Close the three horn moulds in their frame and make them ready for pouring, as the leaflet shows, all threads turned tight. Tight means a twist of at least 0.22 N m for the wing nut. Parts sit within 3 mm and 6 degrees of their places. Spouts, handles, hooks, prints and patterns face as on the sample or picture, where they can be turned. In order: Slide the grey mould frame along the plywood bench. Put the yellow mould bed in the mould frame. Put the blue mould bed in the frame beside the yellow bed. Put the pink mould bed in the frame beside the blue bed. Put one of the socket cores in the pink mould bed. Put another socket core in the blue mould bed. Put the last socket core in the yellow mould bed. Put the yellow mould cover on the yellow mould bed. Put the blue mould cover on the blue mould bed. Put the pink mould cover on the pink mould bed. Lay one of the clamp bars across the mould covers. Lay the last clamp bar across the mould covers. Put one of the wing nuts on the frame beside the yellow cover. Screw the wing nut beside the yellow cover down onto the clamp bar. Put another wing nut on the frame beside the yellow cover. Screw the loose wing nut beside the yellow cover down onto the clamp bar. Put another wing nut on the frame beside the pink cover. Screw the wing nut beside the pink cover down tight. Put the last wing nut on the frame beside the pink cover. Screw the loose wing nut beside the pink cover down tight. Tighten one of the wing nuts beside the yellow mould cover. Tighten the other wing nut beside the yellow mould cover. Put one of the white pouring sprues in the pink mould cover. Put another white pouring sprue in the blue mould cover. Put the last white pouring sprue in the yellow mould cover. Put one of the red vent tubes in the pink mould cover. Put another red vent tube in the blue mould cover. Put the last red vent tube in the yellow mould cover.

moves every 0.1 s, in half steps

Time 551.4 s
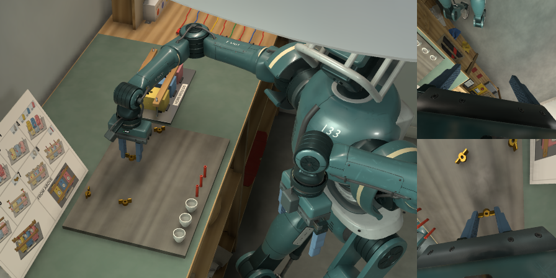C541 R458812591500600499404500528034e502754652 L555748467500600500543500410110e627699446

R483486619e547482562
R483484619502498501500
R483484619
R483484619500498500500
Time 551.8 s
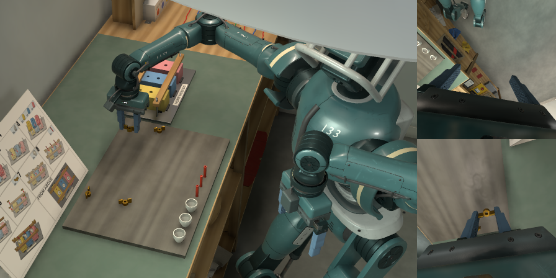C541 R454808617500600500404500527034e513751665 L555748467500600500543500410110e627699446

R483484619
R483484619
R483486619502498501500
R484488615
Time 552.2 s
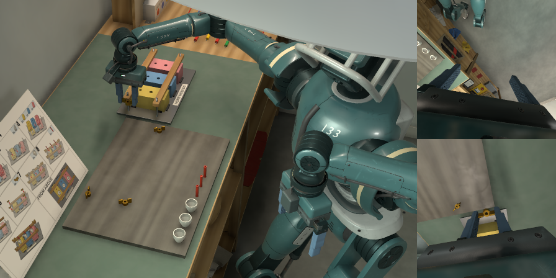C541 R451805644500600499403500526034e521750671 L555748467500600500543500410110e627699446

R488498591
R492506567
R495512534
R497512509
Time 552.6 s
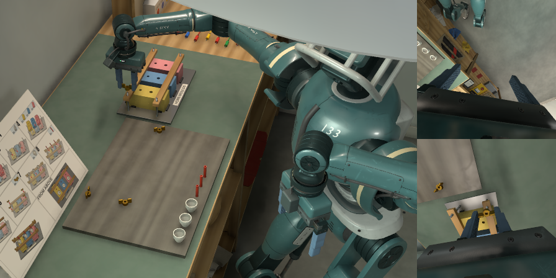C541 R449806659500600500403500525034e523750673 L555748467500600500543500410110e627699446

R498508499
hold
hold
hold
R501500498
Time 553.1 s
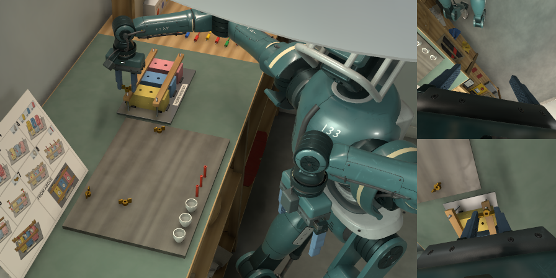C541 R449807659500600500403500525034e523750673 L555748467500600500543500410110e627699446

hold
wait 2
R500502500
R500506500
R500508500
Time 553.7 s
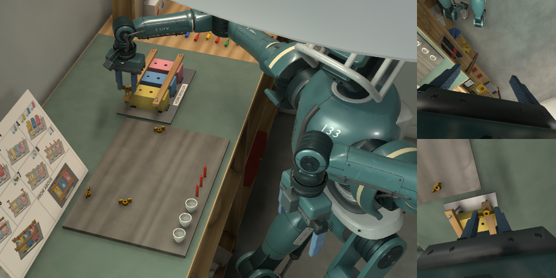C541 R449807659500600500403500525034e523750673 L555748467500600500543500410110e627699446

R500506500
hold
R500502500
hold
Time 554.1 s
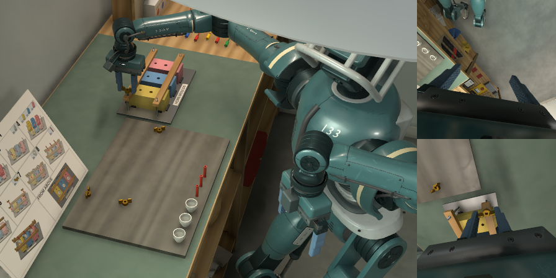C541 R449808659500600500403500525034e523750673 L555748467500600500543500410110e627699446

R500502500
hold
R501502498
R501506498
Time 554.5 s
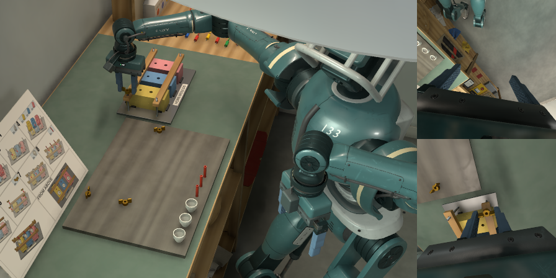C541 R449809659500600500403500525034e523750673 L555748467500600500543500410110e627699446

R500508500
hold
hold
hold
R500504500
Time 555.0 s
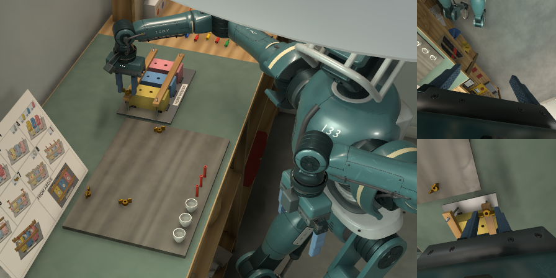C541 R449810659500600500403500525034e523750673 L555748467500600500543500410110e627699446

R500508500
hold
R500502500500504500500
R500502500500530500500
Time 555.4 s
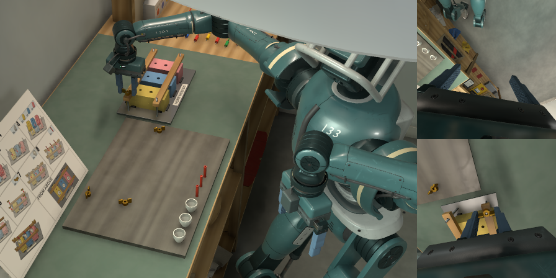C541 R449810659500600500404500529034e523750673 L555748467500600500543500410110e627699446

R501502498500562500500
R501502498500588500500
R501502498500602500500
R500502500500610500500
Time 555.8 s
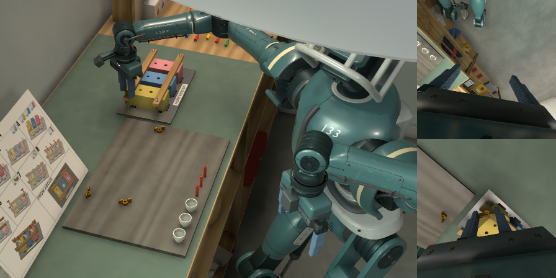C541 R449810659500600500445500583034e523751673 L555748467500600500543500410110e627699446

R501502498500610500500
R501502498500608500500
R501502498500610500500
R501502498500610500500
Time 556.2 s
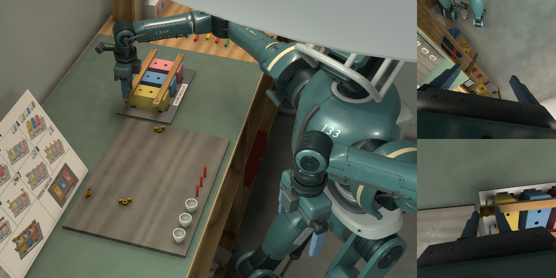C541 R449810659500600500525500597034e523751673 L555748467500600500543500410110e627699446

R501502498500610500500
R501502498500608500500e499494502
R501502498500606500500
R501502498500588500500
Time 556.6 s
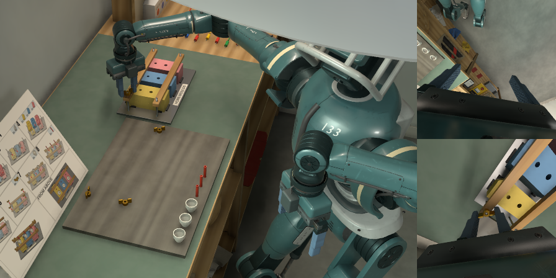C541 R449810659500600500587500550034e523750673 L555748467500600500543500410110e627698446

R501502498500564500510
R501502498500534500508
R500502500500510500500
hold
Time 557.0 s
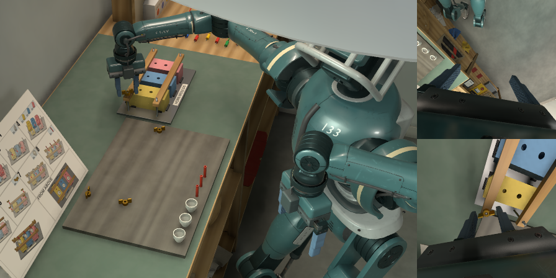C541 R449811659500600500595500530042e523750673 L555748467500600500543500410110e627699446

R499498502
R496494513
R495490528
R508490532
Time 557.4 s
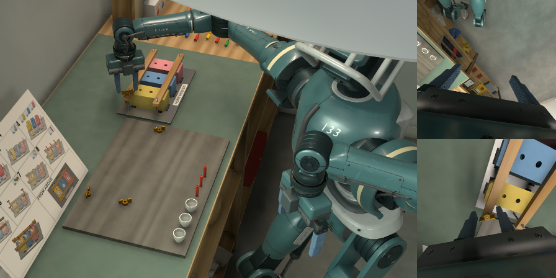C541 R448809663500600500595500530042e523750673 L555748467500600500543500410110e627699446

R526492530
R534496524
R533498513
R532500498
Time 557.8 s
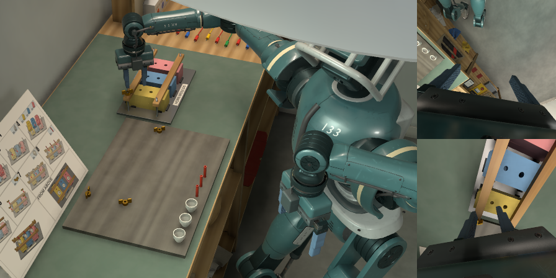C541 R455808667500600500595500530042e529748677 L555748467500600500543500410110e627699446

R531500483e525500513
R526500467e518502508
R517500457e508502503
R503500453498500499500
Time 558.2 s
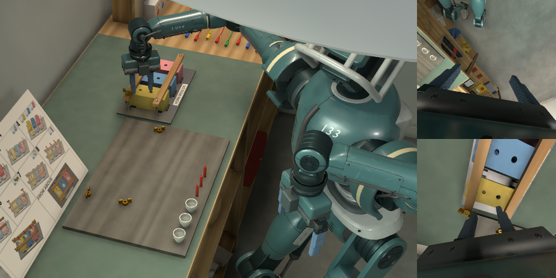C541 R460809659500600500595500530042e533748679 L555748467500600500543500410110e627699446

R489500463
R477500475
R468500487
R465500499
